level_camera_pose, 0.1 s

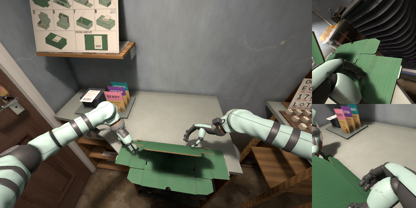R 127 471 296, -63 63 -46, -30 35 89, 35, tips 14 13 104, 18 61 105, 4 61 105. L -141 553 318, 1 100 0, -79 1 61, 66, tips 12 0 105, 18 -79 105, 3 -79 105. Base. Head 8 34. Camera 1368, -1 66 75, 100 2 0
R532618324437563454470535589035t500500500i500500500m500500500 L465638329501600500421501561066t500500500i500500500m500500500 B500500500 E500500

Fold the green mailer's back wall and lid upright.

R530624323449567446482553583039t500498500 L465642329501600499421502561051t501494501i500501500m499498501
